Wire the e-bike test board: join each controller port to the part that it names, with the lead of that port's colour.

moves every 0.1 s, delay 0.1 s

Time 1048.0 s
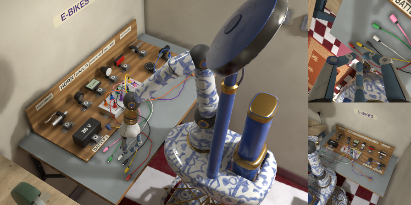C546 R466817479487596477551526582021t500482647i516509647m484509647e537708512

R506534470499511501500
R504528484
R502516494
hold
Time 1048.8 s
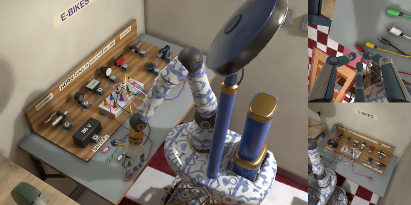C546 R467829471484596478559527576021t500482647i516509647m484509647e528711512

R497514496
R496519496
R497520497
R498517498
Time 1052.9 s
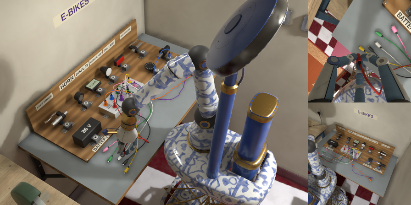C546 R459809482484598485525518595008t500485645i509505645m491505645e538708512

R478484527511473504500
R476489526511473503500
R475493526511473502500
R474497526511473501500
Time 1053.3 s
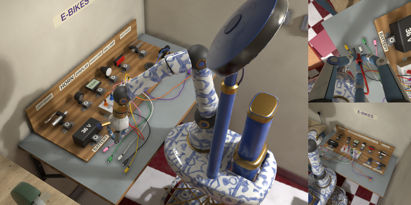C546 R449802494483598494484503599008t500485645i509505645m491505645e532710515

R473501526510473501500
R472506526510474501500
R472510526511473501500
R472517525511473500500
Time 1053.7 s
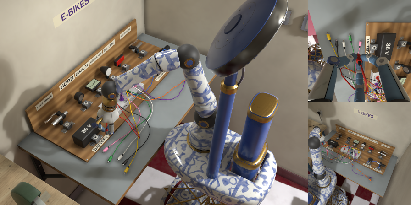C546 R437804505483599502447489584008t500485645i509505645m491505645e521713519

R472524525511474499500
R473534523509478499500
R476540520507483499500
R483537514504490500500
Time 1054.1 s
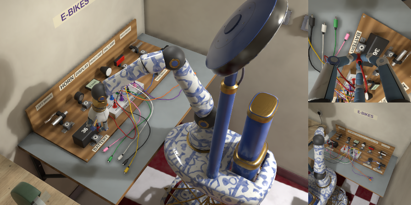C546 R426816516483598510421481558008t500485645i509505645m491505645e507721525

R491528506
R497515502
hold
R501500500
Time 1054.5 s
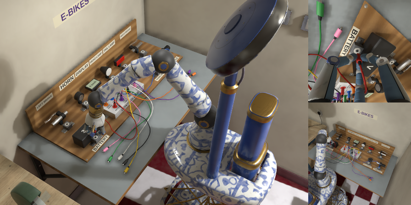C546 R422826519483598511417480553008t500485645i509505645m491505645e503724526

hold
R500501499501500501500
R501505499504501503500
R503509498507501505500
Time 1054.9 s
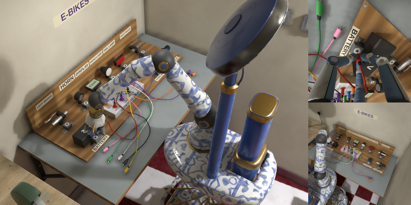C546 R422827519481597512418478552008t500485645i509505645m491505645e503724524

R502509499506501504500
R501507500
R501506500
R501506500
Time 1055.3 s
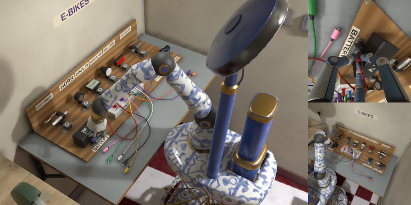C546 R422830519477596519420471552008t500485645i509505645m491505645e503723521

hold
hold
hold
R499507501
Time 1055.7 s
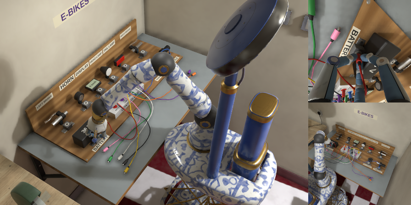C546 R423831519477595519420470552008t500485645i509506645m491505645e502723521

R498510501
hold
hold
hold
R499504501t500513494i484490489m517490489
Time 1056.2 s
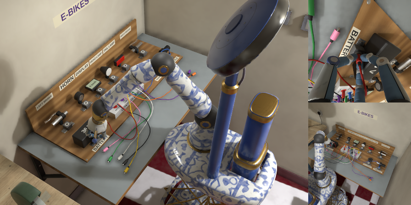C546 R423831519476595519420470551007t500486645i509505645m491506645e502724521

R500500500t500507497i492495495m508495495
Rt500500501i502501501m498501500
R500501500t500498501i506503501m494503501
R500501500t500497501i506504501m494503501
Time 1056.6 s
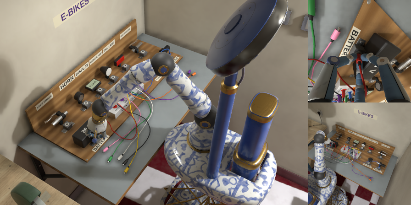C546 R423831519477596519420471552012t500484646i511506645m489507646e502724521

Ri506504502m494502501
hold
Rt500501500i504504502m497502501
Rt500501500
Ri503504501m499502501
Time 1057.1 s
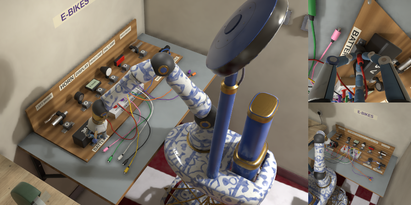C546 R423831519477596519420471552019t500483646i515507646m484508646e502724521

Ri503505501
R499499500501500502500m500502501
R499499501502499506500
R499499501503499509500i502505502
R500499501504500510500m501501500
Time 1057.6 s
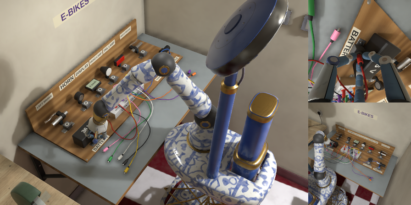C546 R423831519472594521421465550020t500483647i517508646m484509647e504722518

R500499500504500509500
R500500500502499506500i500504500
R500500500501500503500i499503500m501499499
hold
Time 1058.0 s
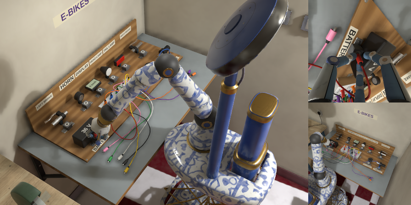C546 R423831519462589525425454548021t500483647i517510647m484510647e507720514

Ri498503500
Ri498502500
Rt500503500i497500500m502499500
Rt500505500i495497500m504498500
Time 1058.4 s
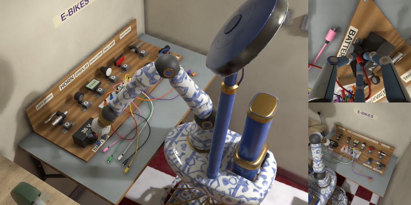C546 R423831519461589525425454548018t500483647i515510647m485509646e507720514

Rt500505500i495497500m504498500
Rt500499500i495496499m504497500
Rt500504498i495496497m505497497
Rt500511495i487492492m513492492
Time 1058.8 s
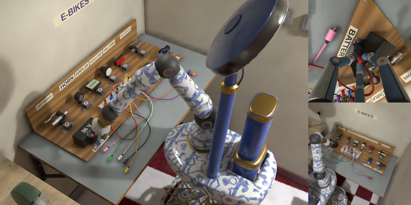C546 R423831519461589525425454548013t500486647i512507647m488507647e507720514

Rt500517491i480489487m519489487
Rt500517490i479489486m520489486
Rt500516491i480489486
hold
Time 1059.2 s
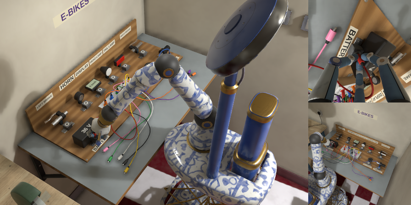C546 R423831519462589525425454548009t500488646i511506646m489506646e507720514

hold
hold
hold
hold
hold
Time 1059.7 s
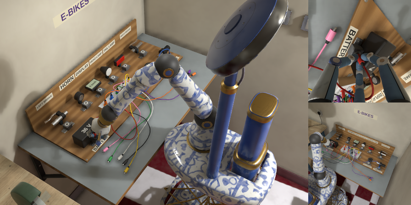C546 R423831519462589525425454548009t500488646i511506646m489506646e507720514

hold
hold
hold
hold
hold
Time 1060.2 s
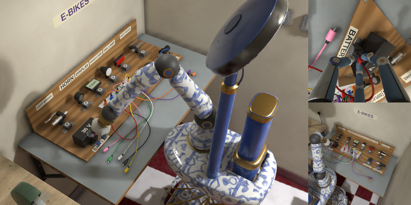C546 R423831519462589525425454548009t500488646i511506646m489506646e507720514

hold
hold
hold
hold
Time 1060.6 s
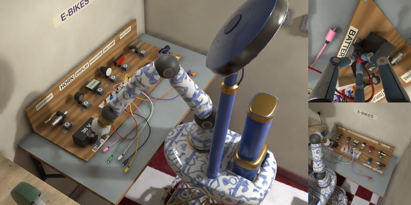C546 R423831519462589525425454548009t500488646i511506646m489506646e507720514

hold
hold
hold
Ri480490487m520490487
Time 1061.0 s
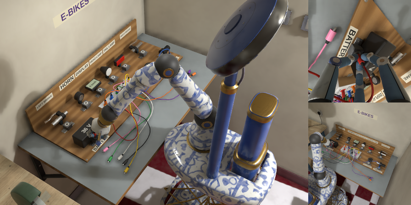C546 R423831519462589525425454548009t500488646i511506646m489506646e507720514

hold
hold
Ri480488486m520489487
hold
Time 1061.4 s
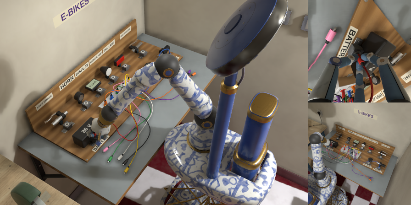C546 R423831519462589525425454548009t500488646i511506646m489506646e507720514

Rt500519489i476486482m523487483
R500501501t500523486i472484478m528485479
R500504501i471484477m528484478
R500507501t500523485e496503502
R499509501
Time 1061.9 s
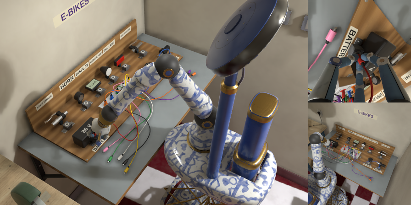C546 R423831519461589525426454548008t500489645i511507646m489506645e506720514

R499511501
R499512501
R499509501
hold
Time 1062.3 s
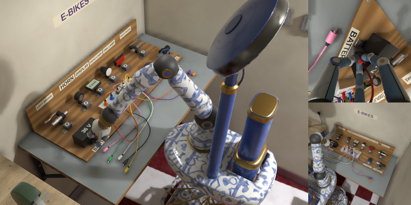C546 R423833519461588525426453548008t500491644i510508646m489506646e505721514

hold
hold
R500504501t500518490i474483480m526485481
R500500500t500507496i486490490m515491490
R501500500t500496501i500498498m501500499
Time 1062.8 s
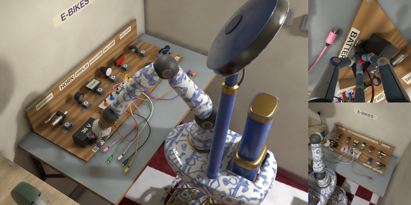C546 R423833519461589525426453548008t500490644i511508646m488506646e506721514

R501498499t500492502i505502500m496503501
R505487497t500491503i505502501m496503501
R510472493499501500500t500491503i504502501m496503501
R516459490493508501500t500497501i502500501
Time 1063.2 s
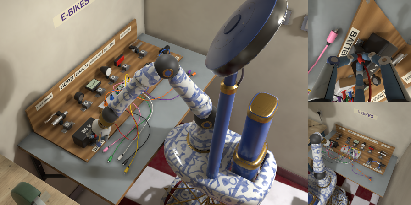C546 R424829518461589525426454548020t500482647i515509646m485509647e510718514

R519453487487516501500t500501500
R521455484482521500500
R522462482480524498500i499500500m501500500
R524473479479526497500
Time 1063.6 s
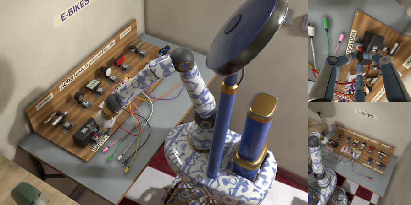C546 R433810511465592516441465573022t500482647i517509647m483510647e526711515

R526482476480527496500m501499500
R527490476480528495500
R528497475481528494500
R528504475482528493500
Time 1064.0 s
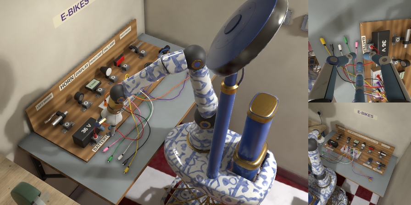C546 R444803501473596500475493597021t500482647i516509647m484509647e535709513

R528511475482527491500
R527519475483527490500
R526526476484527489500
R524536478486525489500
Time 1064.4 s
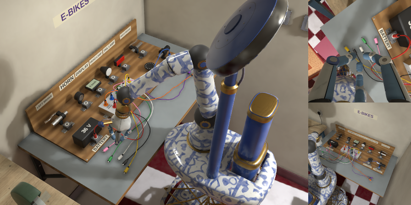C546 R456809489483597485516518597021t500482647i516509647m484509647e537709512

R521543481488521490500
R513540487493513494500
R506531493
R502517497
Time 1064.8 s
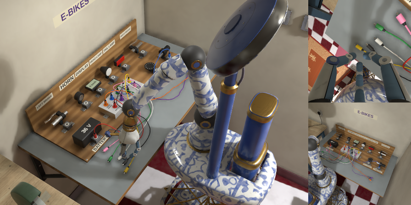C546 R464826482489596475543527586021t500482647i516509647m484509647e528711513

hold
hold
hold
R499507498
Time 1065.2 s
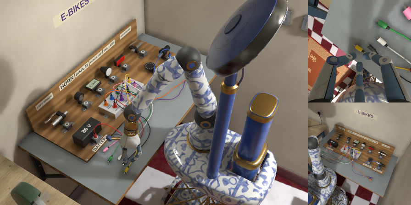C546 R464829481489596475543527586021t500482647i516509647m484509647e527711514

R498514495
R497519494
R497520495
R498517497
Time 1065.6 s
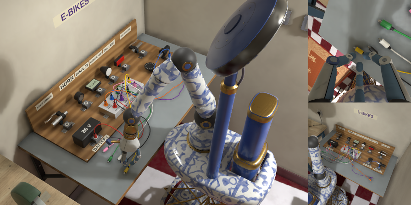C546 R463835479489596475543527586021t500482647i516509647m484509647e519714514

R499514499
R500511500
R500508500
R500504498
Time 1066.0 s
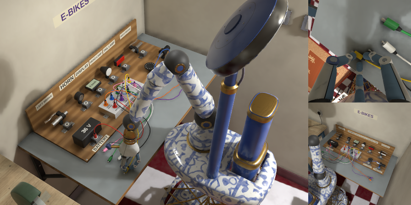C546 R462841479489596475543527586020t500482647i515509647m484509647e515716514

R499503497
R497503496t500499500
R497503496
R498503497t500496502
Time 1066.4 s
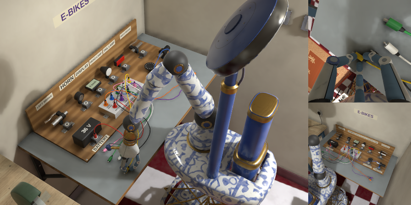C546 R462841477489596475543527586018t500485645i515509647m484509647e514716513

Rt500495503
Rt500494503
hold
Rt500496502
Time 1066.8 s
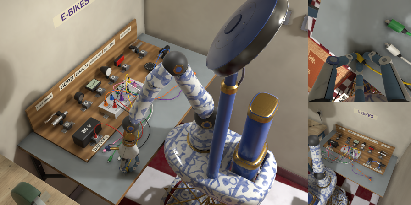C546 R462841477489596475542527586021t500482646i516509647m484509647e514716513

hold
hold
Rt500501500
Rt500502499i495498500m505498500
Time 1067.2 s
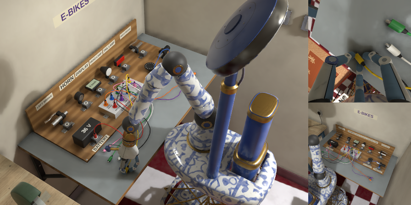C546 R462842477489596475543527586022t500478648i516509647m484509647e514716513

Rt500503499
Ri495497500m505497500
R500500500t500504499i498499499m502499499
Rt500507497i494496496m506497496
